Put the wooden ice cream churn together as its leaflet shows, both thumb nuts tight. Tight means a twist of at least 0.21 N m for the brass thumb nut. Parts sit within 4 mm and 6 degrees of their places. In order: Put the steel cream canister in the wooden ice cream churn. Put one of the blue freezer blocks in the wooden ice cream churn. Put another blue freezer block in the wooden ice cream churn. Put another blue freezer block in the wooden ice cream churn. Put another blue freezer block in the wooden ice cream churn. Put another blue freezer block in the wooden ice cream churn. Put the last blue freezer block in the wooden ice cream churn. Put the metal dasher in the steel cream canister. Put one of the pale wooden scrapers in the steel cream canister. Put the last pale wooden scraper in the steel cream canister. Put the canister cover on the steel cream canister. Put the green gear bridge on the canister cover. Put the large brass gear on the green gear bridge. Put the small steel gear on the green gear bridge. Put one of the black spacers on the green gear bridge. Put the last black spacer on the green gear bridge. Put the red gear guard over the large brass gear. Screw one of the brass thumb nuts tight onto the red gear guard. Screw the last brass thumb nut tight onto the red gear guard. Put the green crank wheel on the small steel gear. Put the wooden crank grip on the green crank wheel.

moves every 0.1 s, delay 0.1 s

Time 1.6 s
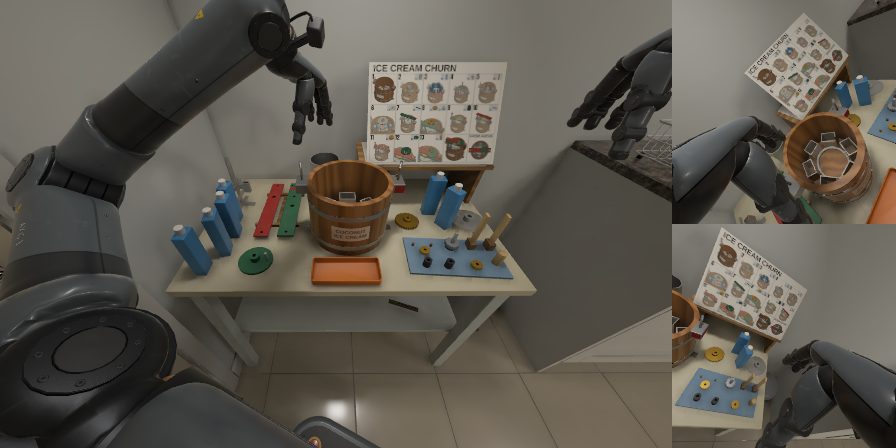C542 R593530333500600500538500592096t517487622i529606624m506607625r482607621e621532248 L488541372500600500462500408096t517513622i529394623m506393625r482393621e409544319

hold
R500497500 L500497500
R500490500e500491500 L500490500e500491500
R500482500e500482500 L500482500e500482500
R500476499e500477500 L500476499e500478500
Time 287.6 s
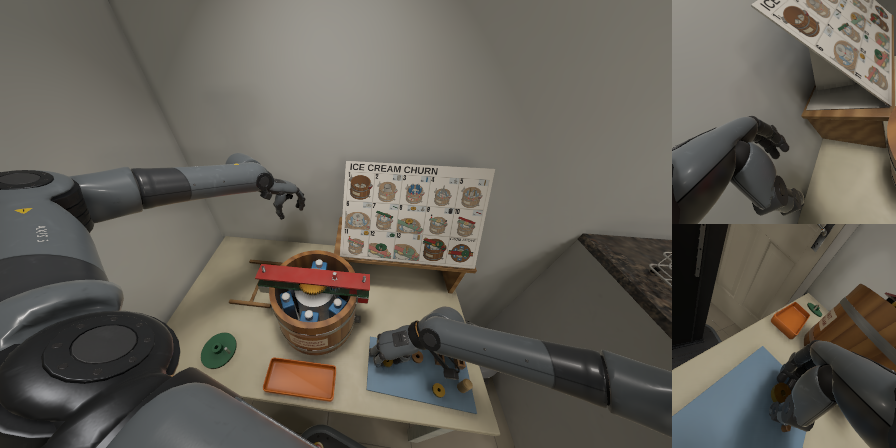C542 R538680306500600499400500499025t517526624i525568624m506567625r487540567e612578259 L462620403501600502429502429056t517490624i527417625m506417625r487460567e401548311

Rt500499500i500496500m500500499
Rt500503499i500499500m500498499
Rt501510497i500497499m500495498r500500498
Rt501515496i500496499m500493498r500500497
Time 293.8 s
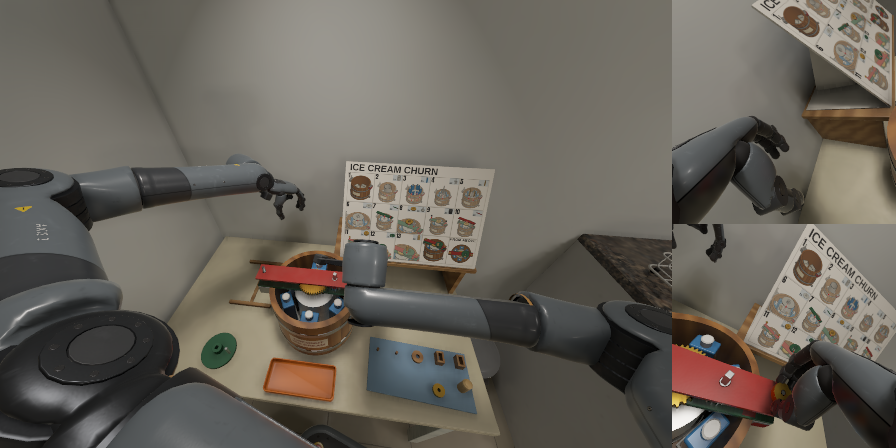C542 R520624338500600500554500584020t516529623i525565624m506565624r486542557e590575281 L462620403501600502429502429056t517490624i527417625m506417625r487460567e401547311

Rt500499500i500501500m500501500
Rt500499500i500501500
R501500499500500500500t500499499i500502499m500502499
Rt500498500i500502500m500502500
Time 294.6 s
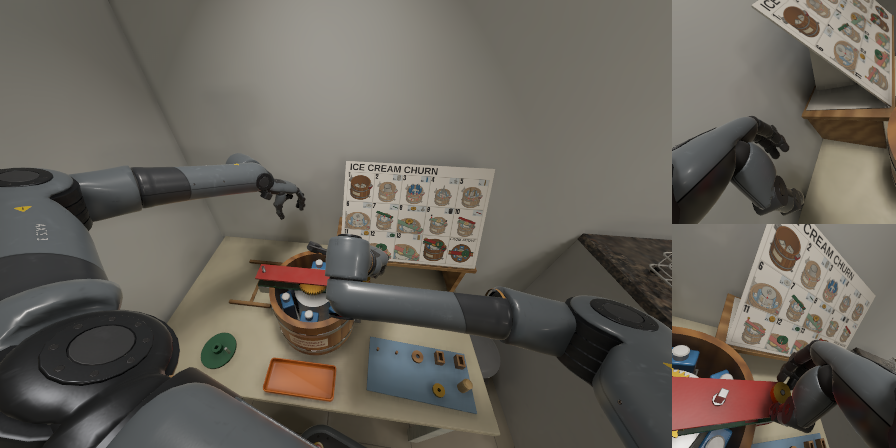C542 R519624339501600500562499578030t516524623i526571624m506570624r486542557e587576282 L462620403501600502429502429056t517490624i527417625m506417625r487460567e401547311

R478499512500494500500i500499500r500498506
R483500500500493500500r500498506
R495500485500493500500r500499505
R509500480500493500500t501500500e519497492
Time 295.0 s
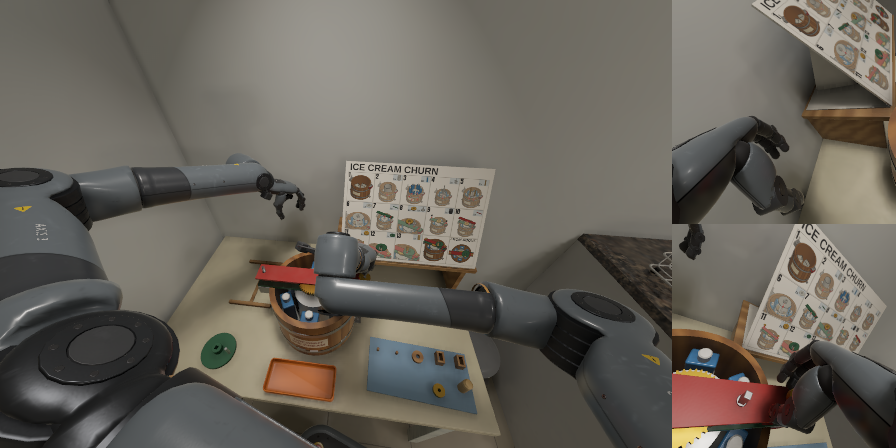C542 R513624339501600501554499584033t516523623i526570624m506575626r487540564e585576283 L463620402502600502429502429056t517490624i527417625m506417625r487460567e402547311

R518501480500493500500
R522501481500494500500m500488497
R523501485499494500500m500485497
R522501493499494500500i499490499m500488497
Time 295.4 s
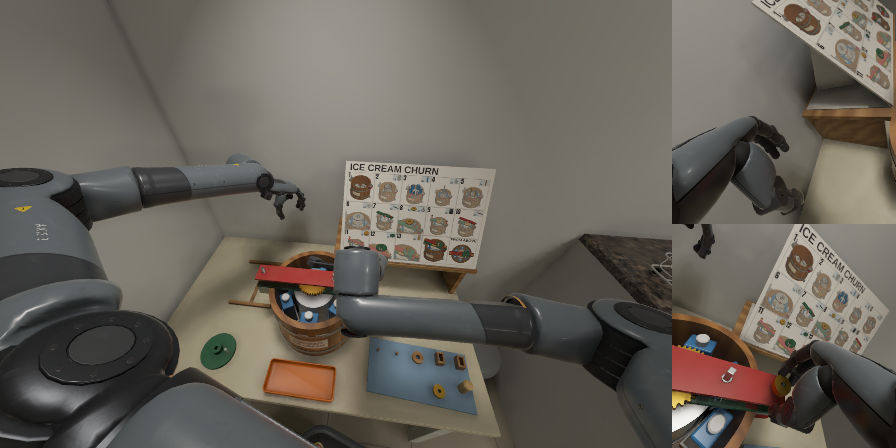C542 R521624333501600501545499589036t517523623i527580625m506570624r487540565e595574277 L462621402501600502429502429056t517490624i527417625m506417625r487460567e401547311

R519500504499493500500i499487499m500498500
R510500517499493500500i499490499m500502501
R500500525500494500500i500499500m500504501r500500501e499492504
R489501521500493500500i500502500
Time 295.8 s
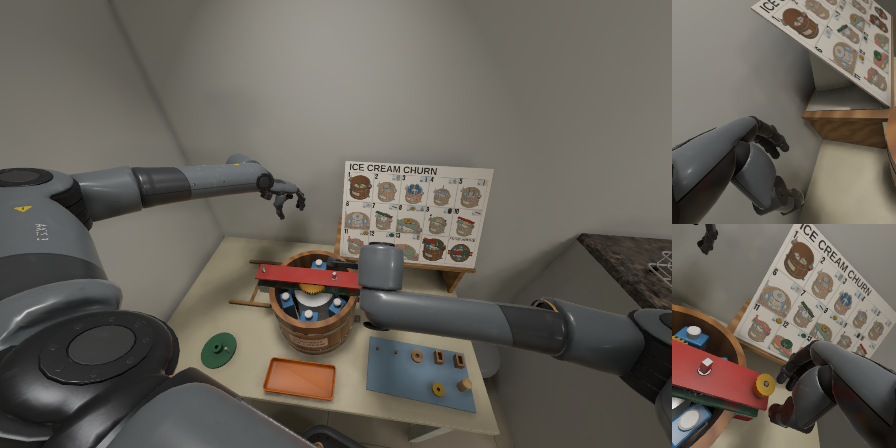C542 R525624340501600500535499594028t517523623i525567624m506569624r487540565e599571277 L462620403501600502429502429056t517490624i527417625m506417625r487460567e401547311

R482500513500493500500r500500501
R477499508501493501500i500502500
R474499505501493501500t509507500
R474499498501494500500t511513500 L497502502
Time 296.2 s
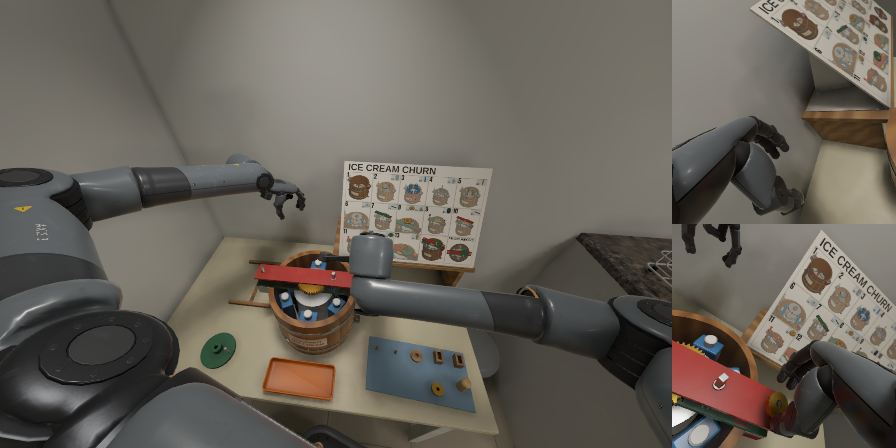C542 R517624344500600500524500597039t513514624i526570624m506570624r487540566e593571281 L462620403501600502429502429056t517490624i527417625m506417625r487460567e400547312

R480501488500494500500t507514499
R493501480500494500500t501504500e507499496
R508499477500494501500t498499500e517496490 L503498498
R517499482500493501500
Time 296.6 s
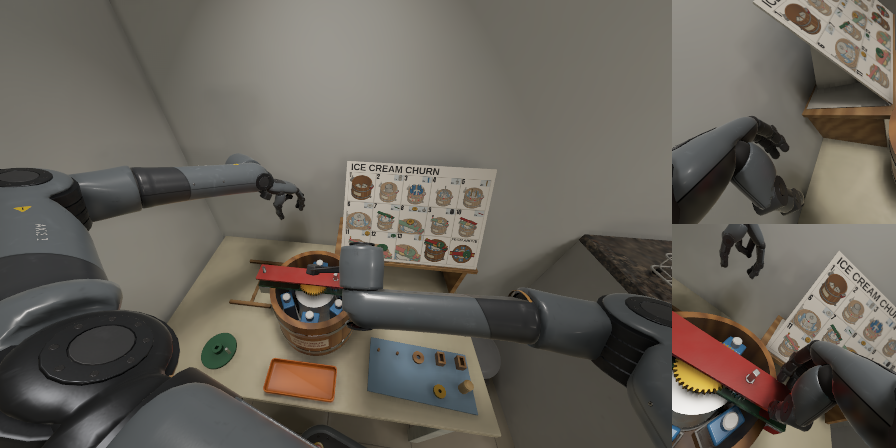C542 R513624336500600501515499599030t519526623i526570624m506575625r487540566e596571279 L462620403502600502429502429056t517490624i527417625m506417625r487460567e401547311

R524501490500493499500 L502499499
R528502494499494499500m500487497 L502499500
R528502496499495500500i500499500m500484497
R525502503499495500500i499491499m500486497
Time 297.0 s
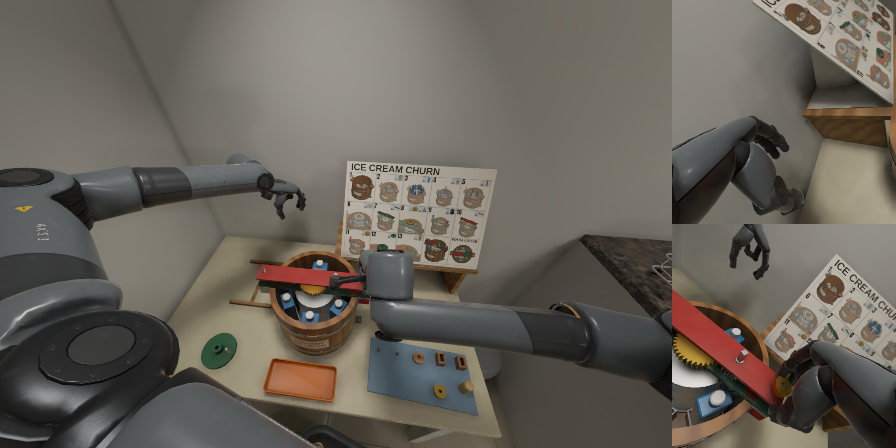C542 R524624334500600501504499600036t517524623i527580625m506571624r487540566e606569270 L463621402502600502429502429056t517490624i527417625m506417625r487460567e402547311

R517501511499494500500i499488499m500497500
R502499520500493500500i499492499m500502501e499491504
R487500524500493500500i500499500m500504501 L497502501
R479501516500493500500
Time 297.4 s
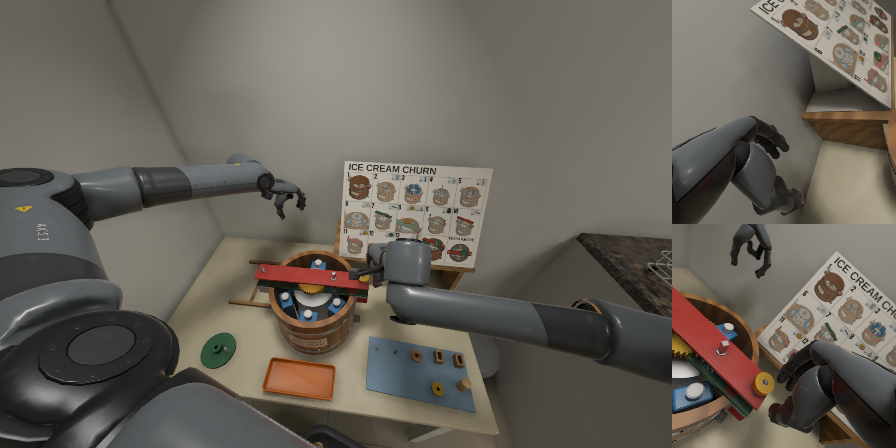C542 R524625342500600500493500600029t517524623i525568624m506569624r487540566e605566273 L462620403501600502429502429056t517490624i527417625m506417625r487460567e401547312

R477500505500493500500i500502500m500502500 L498501500
R476499497501493501500
R473499492501493501500t509507500i500501500 L499499499
R475499486500493501500t512512500 L496501501
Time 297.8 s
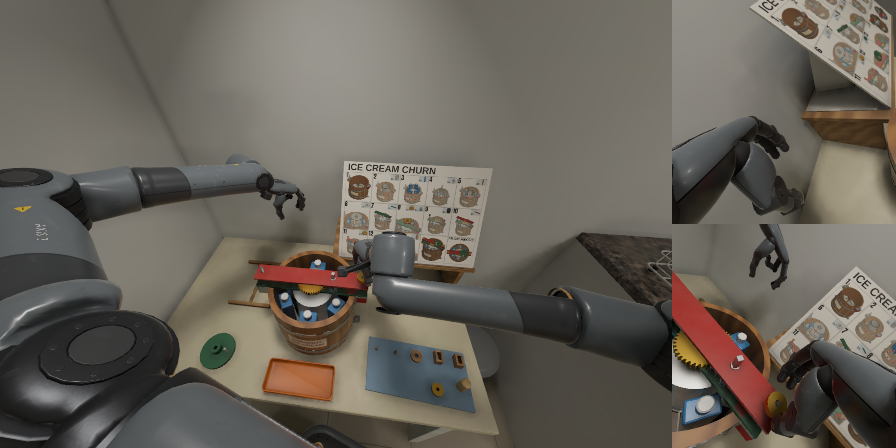C542 R515625342500600501482499598040t512514624i526570624m506571624r487540566e600567277 L462620403501600502429502429056t517490624i527417625m506417625r487460567e400547312

R485500482500494500500t509514499 L495502502
R502501479500494500500t502504500
R517500482500494500500t498499500e520494484 L505498499
R524500490500493500500e520491483
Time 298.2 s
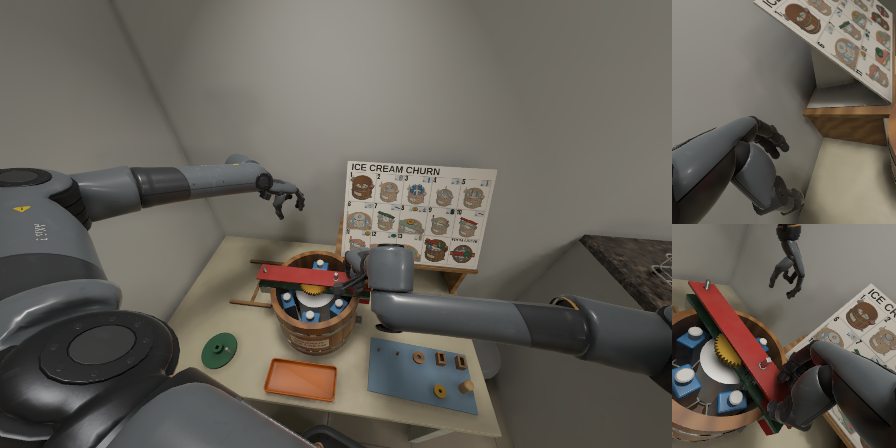C542 R515624333500600501473499596030t519525623i526570624m506574625r487540566e606566272 L462620403502600502429502429056t517490624i527417625m506417625r487460567e401547311

R526500500500494500500e519489483 L503499499
R529502507499495500500t499499500m500488497
R527502509499494500500m500484497 L503500500
R523501514499495499500i499492500m500485497
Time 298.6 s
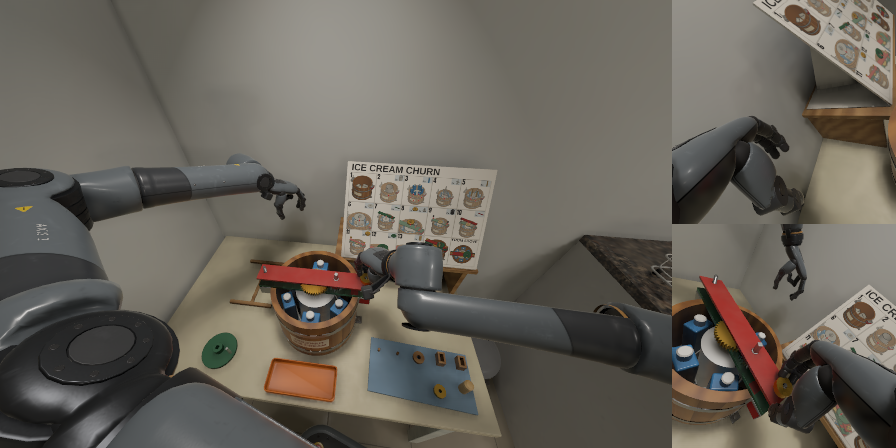C542 R525624336499600501462499592036t517523623i527580625m506572624r487540566e613562266 L463621402502600502429502429056t517490624i527417625m506417625r487460567e402547311

R512501518500495499500i499488499m500496499
R493500518500493500500i499491499m500502500 L500499499
R478500516500493500500i500499500m500504501 L496501500
R475500507500493500500
